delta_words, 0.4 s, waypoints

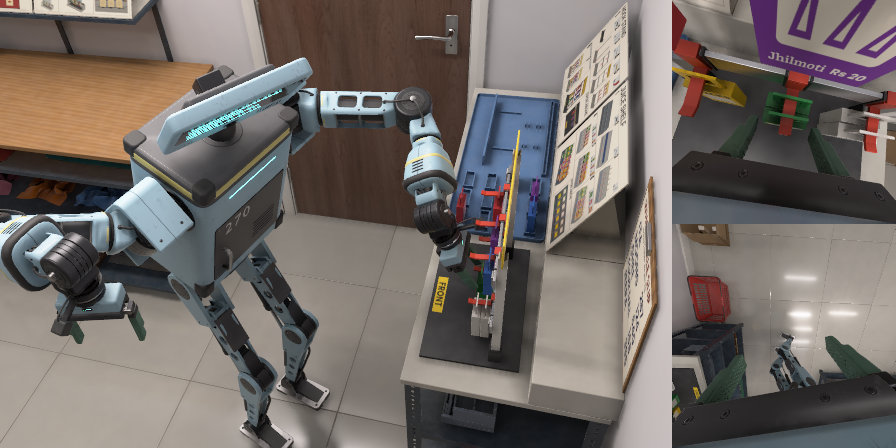R -528 1014 771, -1 100 0, -100 -1 1, 110. L 218 1332 1138, 49 86 -13, -26 0 -97, 70. Base. Camera 1448, -7 70 71, 100 10 0

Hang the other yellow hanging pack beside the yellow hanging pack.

R left 1 L left 67 up 24 away 25 tipaway 0
